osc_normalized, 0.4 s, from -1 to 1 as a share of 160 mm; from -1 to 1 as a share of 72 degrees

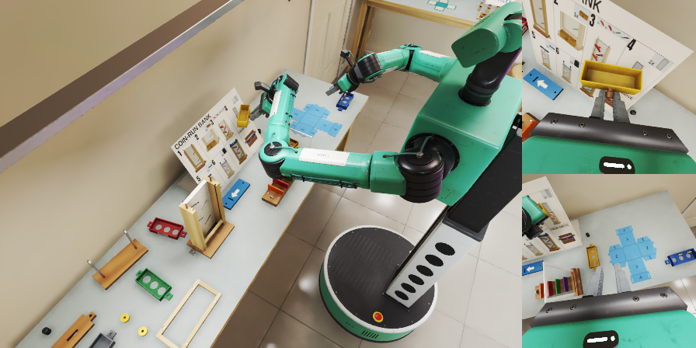R 528 -152 1090, 62 0 -78, 0 -100 0, 22. L 750 86 1004, 55 34 -76, 52 -85 0, 15. Base. Camera 71 907 1936, 39 -49 -78, -79 -61 -1

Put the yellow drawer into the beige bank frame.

[-0.002, 0.006, 0.002, 0.000, 0.000, 0.000, 0.60, -0.002, 0.006, 0.001, 0.000, 0.000, 0.000, 0.82, -0.122, 0.588, 0.052]
